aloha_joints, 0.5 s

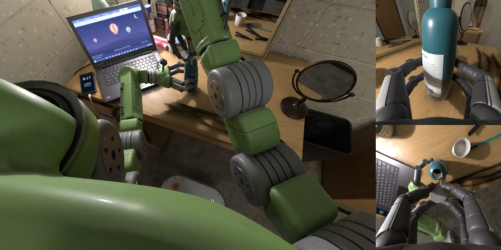R joints -41 59 44 12 114 154 -97, 527 193 227, 0 0 -100, -30 -95 0, 8, tips 19 -12 145, 18 13 145, -18 13 145, -18 -12 145. L joints 29 -16 64 45 115 -110 38, 561 186 80, 49 -85 -18, -87 -50 0, 50, tips 19 34 146, 18 -33 146, -18 -35 146, -18 35 146. Torso joints 569. Camera 91 24 634, 40 15 -91, 35 -94 0
[0.514, -0.280, 1.116, 0.783, 2.010, -1.913, 0.667, 0.40, 0.019, 0.034, 0.146, 0.018, -0.033, 0.146, -0.018, -0.035, 0.146, -0.018, 0.035, 0.146, -0.720, 1.031, 0.775, 0.206, 1.996, 2.694, -1.686, 0.07, 0.019, -0.012, 0.145, 0.018, 0.013, 0.145, -0.018, 0.013, 0.145, -0.018, -0.012, 0.145, 0.569]

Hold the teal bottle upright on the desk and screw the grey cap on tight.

[0.514, -0.281, 1.118, 0.784, 2.010, -1.913, 0.668, 0.28, 0.019, 0.010, 0.139, 0.018, 0.001, 0.134, -0.018, -0.001, 0.135, -0.018, 0.000, 0.135, -0.673, 1.156, 0.522, 0.293, 2.084, 2.590, -1.644, 0.00, 0.016, 0.007, 0.135, 0.026, -0.015, 0.129, -0.010, -0.014, 0.130, -0.010, 0.015, 0.130, 0.569]
